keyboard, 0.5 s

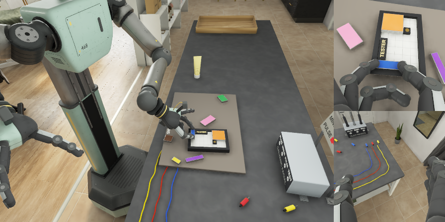R -280 369 251, 63 56 -54, -58 -13 -80, 126, tips 0 -75 145, 23 74 147, 0 74 147, -23 74 147. L 54 656 616, 70 71 -5, -8 1 -100, 31, tips 0 24 145, 23 -104 128, 0 -25 149, -23 22 98. Base. Camera 1634, -5 66 75, 100 7 0

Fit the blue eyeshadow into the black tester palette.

L> z16 thumb 0 23 2 middle 0 -16 5
